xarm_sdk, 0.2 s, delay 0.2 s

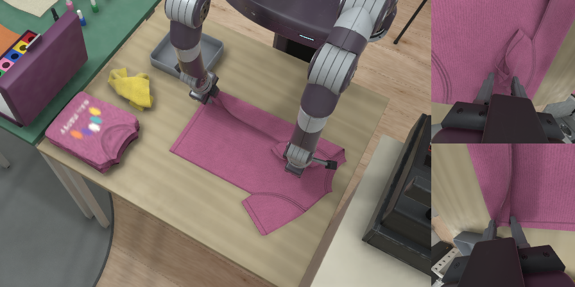R 271 -166 29, -39 0 -92, 92 1 -39, 32. L 357 197 32, -31 -1 -95, -95 -2 31, 39. Base. Camera 1016 298 1300, -41 -25 -88, -51 86 0
right.set_servo_cartesian([270.7, -165.6, 29.0, -156.8, -0.2, 90.4])
right.set_gripper_position(293)
left.set_servo_cartesian([356.6, 196.6, 32.1, 162.1, -0.2, -88.9])
left.set_gripper_position(356)
base.move(0.0, 0.0, 0.0)

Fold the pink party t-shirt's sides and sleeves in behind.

right.set_servo_cartesian([269.5, -165.4, 30.3, -170.9, -0.4, 90.5])
right.set_gripper_position(419)
left.set_servo_cartesian([352.9, 195.8, 35.3, 174.0, -0.1, -89.0])
left.set_gripper_position(464)
base.move(0.1, 0.1, 0.0)
